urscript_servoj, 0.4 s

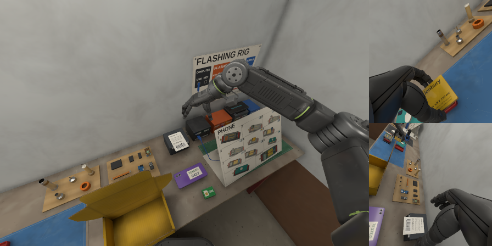R joints 77 38 -67 98 96 -71 -24, 508 -56 1096, 0 0 -100, 17 99 0, 81, tips 13 -10 103, 18 89 104, 3 90 105, -11 90 102, -24 88 86. L joints 79 130 -131 94 -15 11 98, 101 637 865, 0 0 -100, -91 -42 0, 54, tips 13 -6 105, 20 -72 106, 5 -72 105, -9 -35 48, -18 -34 43. Torso joints 786. Base. Camera 132 0 1457, 69 -1 -72, -2 -100 0
servoj([1.3412, 0.6556, -1.1751, 1.7097, 1.6704, -1.2463, -0.4109]) # right
rq_move(0) # right
set_thumb([0.013, -0.010, 0.103]) # right
set_index([0.018, 0.089, 0.104]) # right
set_middle([0.003, 0.090, 0.105]) # right
set_ring([-0.011, 0.090, 0.102]) # right
set_little([-0.024, 0.088, 0.086]) # right
servoj([1.3706, 2.2768, -2.2908, 1.6408, -0.2690, 0.1976, 1.7132]) # left
rq_move(85) # left
set_thumb([0.013, -0.006, 0.105]) # left
set_index([0.020, -0.072, 0.106]) # left
set_middle([0.005, -0.072, 0.105]) # left
set_ring([-0.009, -0.035, 0.048]) # left
set_little([-0.018, -0.034, 0.043]) # left
set_torso([0.786])
set_base([0.000, 0.000, 0.0000])

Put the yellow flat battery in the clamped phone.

servoj([1.3417, 0.6537, -1.1759, 1.7076, 1.6696, -1.2467, -0.4111]) # right
servoj([1.6566, 2.3475, -2.4471, 1.1532, -0.2803, 0.5854, 1.5112]) # left
rq_move(132) # left
set_thumb([0.012, -0.017, 0.104]) # left
set_index([0.019, -0.067, 0.106]) # left
set_middle([0.005, -0.066, 0.104]) # left
set_ring([-0.009, -0.035, 0.047]) # left
set_little([-0.018, -0.035, 0.042]) # left
set_base([0.000, 0.000, -0.0005])
